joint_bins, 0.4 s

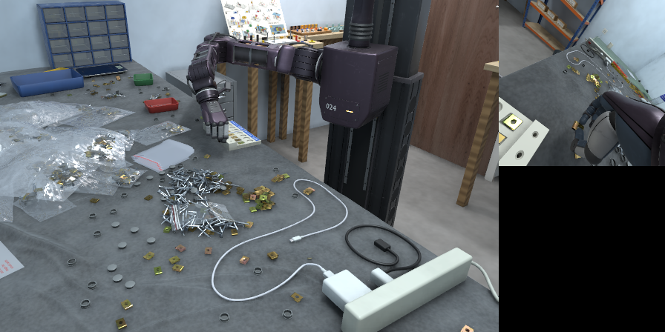R joints 109 73 -110 115 113 -52 -32, 425 -206 44, 0 1 -100, 40 92 1, 3, tips 14 27 90, 15 48 91, 5 37 58, -8 34 51, -18 34 46. Torso joints 443. Base. Camera 1184 550 512, -68 -58 -45, -65 76 1

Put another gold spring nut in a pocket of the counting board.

131 193 140 146 137 88 90 0 128 128 128 128 128 128 128 128 128 128 128 128 128 128 128 128 128 128 128
